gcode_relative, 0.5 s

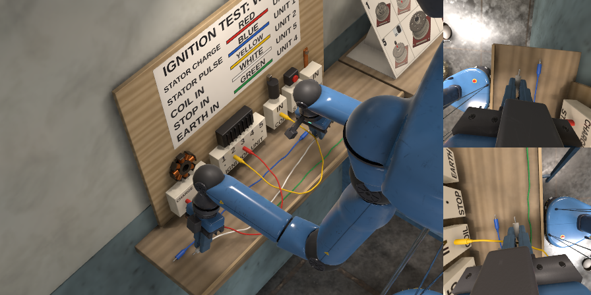R 504 -145 937, 6 -28 -96, -100 -9 -4, 11. L 508 339 937, 3 28 -96, 100 -10 0, 11. Base. Camera -299 869 2397, 51 -41 -75, -73 -67 -12

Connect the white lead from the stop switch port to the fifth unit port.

T1 G91 G1 X-48.2 Y-2.7 Z29.9 A-1.5 B-5.3 C9.8 S0.0
T2 G91 G1 X-52.2 Y-14.8 Z29.4 A0.5 B-2.6 C-7.1 S0.0
